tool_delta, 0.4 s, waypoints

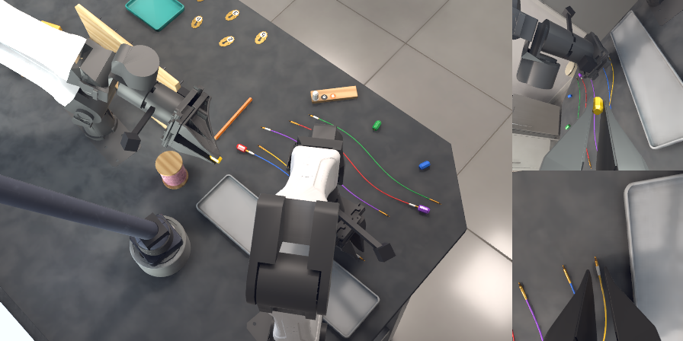R 75 1051 372, 18 97 -15, -65 0 -76, 15. L -160 926 501, 82 34 -47, -48 85 -22, 11. Camera 1073, -8 89 45, 100 9 0

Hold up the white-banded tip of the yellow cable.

R499500504500500500500 L500500500500500500498
